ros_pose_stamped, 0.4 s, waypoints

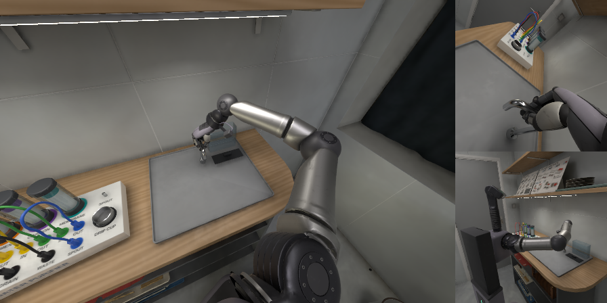R 497 -279 997, 0 1 -100, 63 78 1, 0, tips 13 41 102, 20 42 105, 5 37 101, -8 34 52. Base. Head -43 45. Camera 111 -58 1411, 52 -48 -70, -68 -74 0
pose: {position: {x: 0.4969, y: -0.2794, z: 0.9972}, orientation: {x: -0.332, y: -0.943, z: -0.004, w: 0.000}}
gripper: {position: 0.0000}
thumb: {thumb_x: 0.0133, thumb_y: 0.0406, thumb_z: 0.1021}
index: {index_x: 0.0202, index_y: 0.0416, index_z: 0.1048}
middle: {middle_x: 0.0046, middle_y: 0.0374, middle_z: 0.1013}
ring: {ring_x: -0.0084, ring_y: 0.0340, ring_z: 0.0523}
base: {forward: 0.0000, left: 0.0000, turn_left: 0.000}
head: {pan: -0.742, tilt: 0.780}

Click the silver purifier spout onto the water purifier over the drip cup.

pose: {position: {x: 0.4959, y: -0.2799, z: 0.9975}, orientation: {x: -0.338, y: -0.941, z: -0.005, w: 0.000}}
thumb: {thumb_x: 0.0188, thumb_y: 0.0710, thumb_z: 0.0813}
index: {index_x: 0.0137, index_y: 0.0225, index_z: 0.0938}
middle: {middle_x: 0.0035, middle_y: 0.0268, middle_z: 0.0937}
ring: {ring_x: -0.0084, ring_y: 0.0343, ring_z: 0.0494}
base: {forward: -0.0001, left: -0.0003, turn_left: 0.000}
head: {pan: -0.727, tilt: 0.770}
